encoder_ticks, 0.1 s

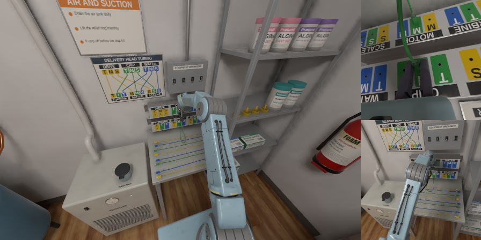R joints 15 49 18 68 -27 38 -4, 794 -65 214, 53 0 -85, 0 100 1, 13. Torso joints 533. Camera 24 160 736, 77 -23 -59, -29 -96 0
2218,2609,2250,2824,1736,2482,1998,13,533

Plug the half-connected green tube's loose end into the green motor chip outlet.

2218,2608,2251,2824,1736,2482,1997,0,533
